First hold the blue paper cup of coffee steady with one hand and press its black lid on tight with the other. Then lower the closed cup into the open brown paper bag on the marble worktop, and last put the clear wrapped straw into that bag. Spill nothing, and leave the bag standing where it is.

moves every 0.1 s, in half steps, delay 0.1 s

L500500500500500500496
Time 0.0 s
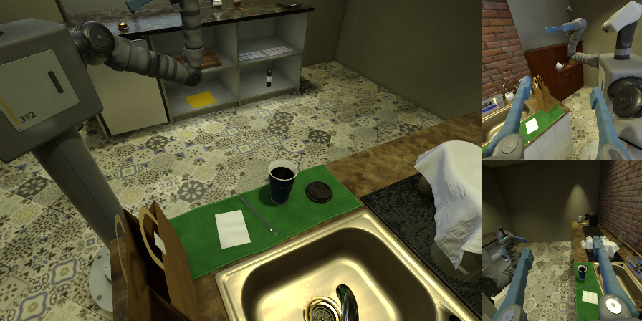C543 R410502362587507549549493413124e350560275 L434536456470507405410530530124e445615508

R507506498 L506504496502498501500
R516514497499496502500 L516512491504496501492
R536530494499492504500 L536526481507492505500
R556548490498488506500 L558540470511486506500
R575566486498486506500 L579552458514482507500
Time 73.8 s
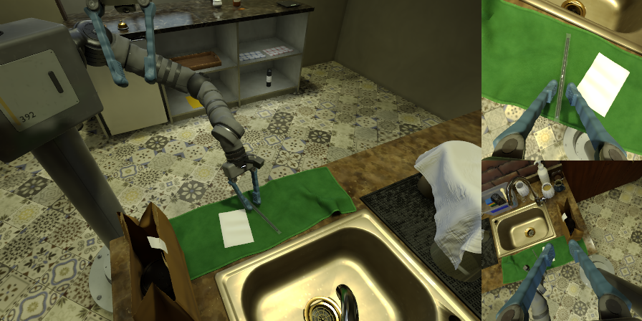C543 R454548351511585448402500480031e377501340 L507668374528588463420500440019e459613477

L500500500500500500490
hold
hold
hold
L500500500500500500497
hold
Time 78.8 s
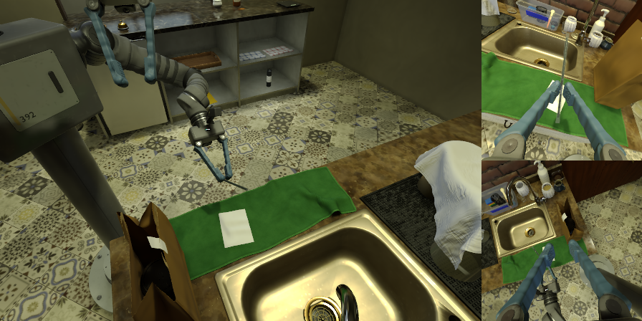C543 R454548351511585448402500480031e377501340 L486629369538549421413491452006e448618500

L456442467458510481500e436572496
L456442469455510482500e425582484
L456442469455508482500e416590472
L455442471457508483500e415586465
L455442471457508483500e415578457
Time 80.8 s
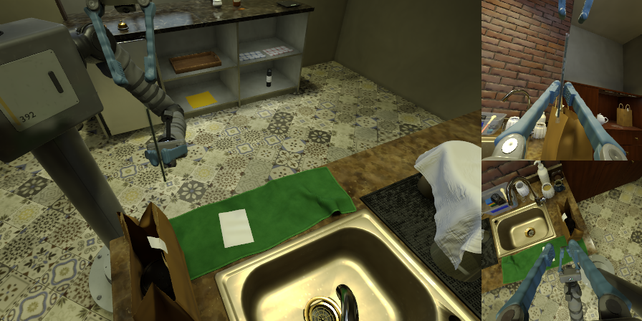C543 R454548351511585448402500480031e377501340 L455588348517444419402500479006e425646479

R503536497500500500489
R505562493
R506578489
R504576489e522538461
R503562491
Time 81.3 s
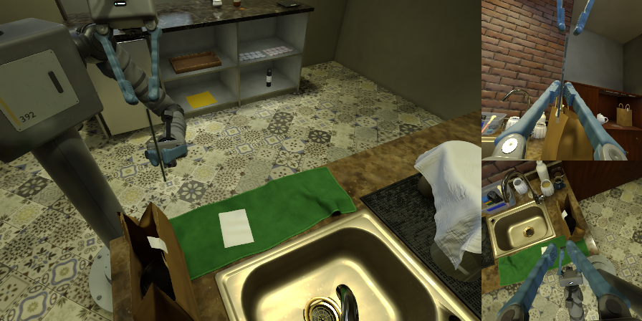C543 R455559350511585448402500480020e379504336 L455588348517444419402500479006e425646479

R501538496
hold
hold
R500500500500500500489
hold
hold
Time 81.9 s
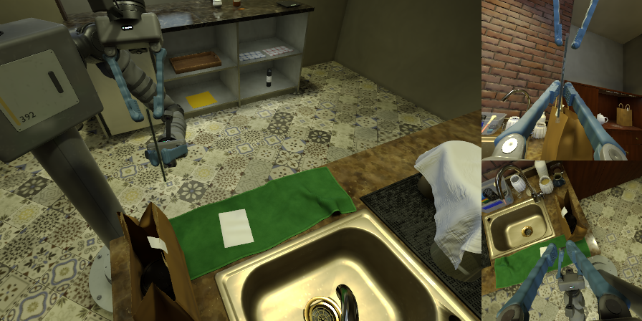C543 R455565349511585448402500480020e382509332 L455588348517444419402500479006e425646479

hold
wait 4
R500500500500500500504
hold
R500500500500500500497
hold
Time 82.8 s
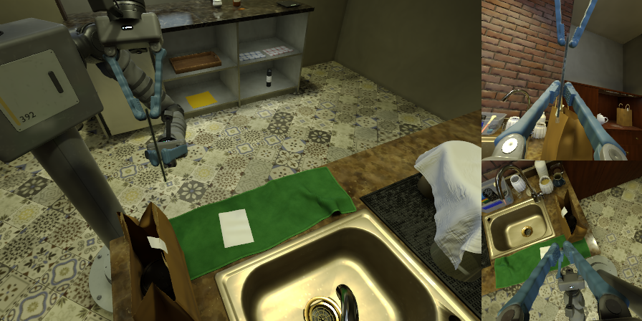C543 R455565349511585448402500480008e382509332 L455588348517444419402500479007e425646479

R500500500500500500496
hold
hold
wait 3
L500500500500502500534
hold
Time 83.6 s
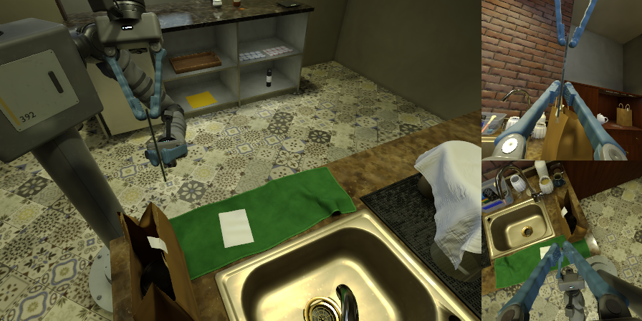C543 R455565349511585448402500480006e382509332 L455588348517444419402500479006e425646479

hold
hold
hold
hold
hold
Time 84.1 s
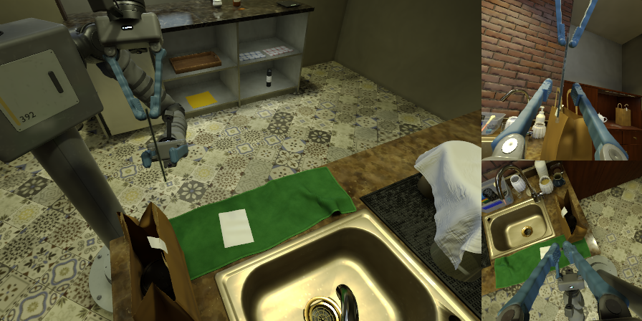C543 R455565349511585448402500480006e382509332 L455588348516444418402500480040e426645480

hold
L500504506
L497510516
L499520532
L507530547
R496496494 L523538559
R489490483502500501500 L547538564
